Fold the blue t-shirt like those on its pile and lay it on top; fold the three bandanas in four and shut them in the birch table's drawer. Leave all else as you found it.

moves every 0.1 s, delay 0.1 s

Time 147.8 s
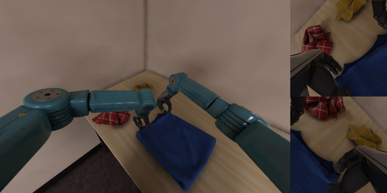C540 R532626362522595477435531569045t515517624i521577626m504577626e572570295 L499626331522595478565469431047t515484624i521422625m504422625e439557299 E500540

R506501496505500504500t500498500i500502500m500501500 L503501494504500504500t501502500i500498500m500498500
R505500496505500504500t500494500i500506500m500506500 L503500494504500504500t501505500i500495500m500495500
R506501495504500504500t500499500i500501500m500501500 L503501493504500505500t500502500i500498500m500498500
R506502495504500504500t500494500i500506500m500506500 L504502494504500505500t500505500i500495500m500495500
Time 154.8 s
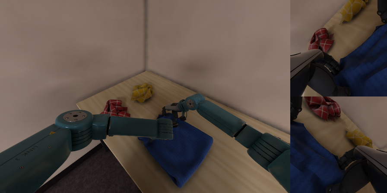C540 R539638357501600499432501573045t516520624i521578625m504581625e593584280 L503638325502600499569498427051t515486624i521420625m504420625e450573294 E500540

Rt500505500i500497500m500496500 Lt500506500i500495500
Rt500502500 Lt500505500m500497500
Rm500497500 Lt500501500i500500501m500500501
Rt499500500i500499500m500499500 Lt500496500i500502500m500501500
Rt500497500i500501500 Lt501490500i500506500m500503500
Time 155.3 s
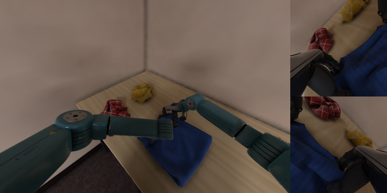C540 R539638357501600499432501573043t516520624i521577625m504578625e593584280 L503638325502600499569498427055t515488624i521419626m504418625e450573294 E500540

Rt499495500i500503500m500501500 Lt501485499i500509499m500504500
Rt500494500
Rm500502500 Lt500492499m500504500
Rt500498500i500499500m500499500 Li500503500m500504500
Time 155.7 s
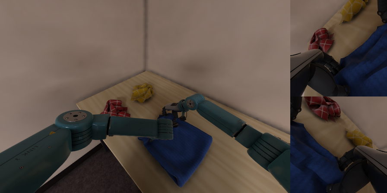C540 R539638357501600499432501573048t515516624i521579625m504579625e593584280 L503638325502600499568498427038t516477624i521426625m504422625e450573294 E500540

Ri500499500m500501500 Lt500499500i500501500m500503500
Rt500504500i500497500m500499500 Lt500503500i500499500m500501500
Rt500508500i500495500m500498500 Lt500506500i500496500m500499500
Rt500508499i500495499 Lt500506500
Rm500497500 Lt500506501i500496501m500499501
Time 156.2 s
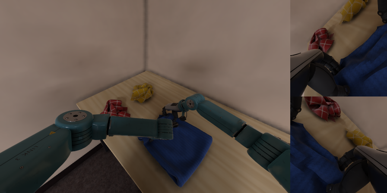C540 R539638357501600499432501573042t515519624i521575625m504578625e593584280 L503638325502600499569498427043t515481624i521424625m504423625e450573294 E500540

Rt500506499i500497499 Lt500502501i500500501m500500501
Rt500507500i500497500m500497500 Lt500498500i500501500
Rt500506500i500497500 Lt500492499i500504499m500502500
Rt500505500 Lt500489499i500506499m500503500
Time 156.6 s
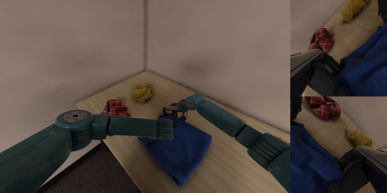C540 R539638357501600499432501573036t515523624i521573625m504575625e593584280 L503638325502600499569498427040t515480624i521426625m504424625e450573294 E500540

Rt500505499i500497500m500497500 Lm500503499
Rt500506499i500496500m500497500 Lt501486498i500509499m500505499
Rt500507499m500496500 Lt501486497i500509499m500506499
Rt501513497i500492498m500495499 Lt501486496i500509498m500506499
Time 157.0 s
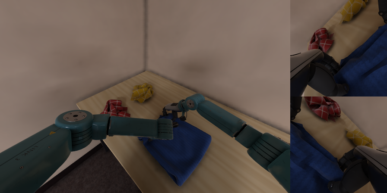C540 R539638357501600499432501573033t515524624i521571625m504574625e593584280 L503638325502600499568498427026t516471623i521432625m504428624e450573294 E500540

Rt501517496i499490498m500493499 Lt501488497i500508498m500506499
Rt502521494i499486497m500492498 Lt501491498
Rt502519494i499487497m500492498 Lt500491498i499507499m500505500
Rt501518494i500487496m500492498 Lt501486495i499511497m500506499
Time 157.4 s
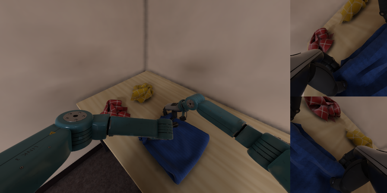C540 R538638357501600499432501573016t516535622i520565624m504568624e593584280 L503638325502600499568498427018t516466622i521435624m504431624e450573294 E500540

Rt501517494i500487496 Lt501484495i499512497m500507499
Rt501517494i500487496m500493499 Lt502482494i500514496m500508498
Rt501518494i500487496m500493499 Lt502482494
Rt501519493i499486496m500493498 Lt502481493i499514496m500508498
Rm500492498 Lm500508498
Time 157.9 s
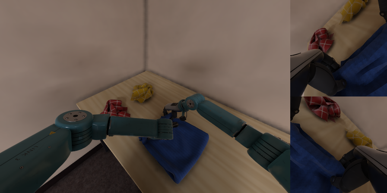C540 R538638357501600500432501573012t516536622i520563625m504564624e593584280 L503638325502600499568498427011t516463622i521438624m504435625e450573294 E500540

Rt501519493i499485496 Lt502481492i499515495
Ri500485495 Lt502480492m500509497
Rt502520492i500485495m500492498 Li500515495
Rt502521492i500484495
Ri499484494m500492497
Lt502479491i499515494
Rt501522491i499484494m501492497
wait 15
R502502499 L500501499
R502499499 L500498499500500501500
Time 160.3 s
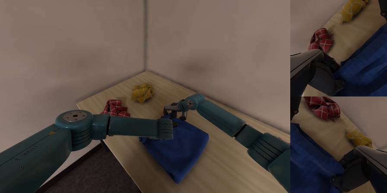C540 R538638357501600499432501573011t516536623i521562625m504563624e593584280 L503638325502600499569498427011t516463622i522439624m504436624e450573294 E500540

R503495498 L501493498
R503491498 L502490498m501508497
R503488498 L502488498
R502487498m500492497 L501487498
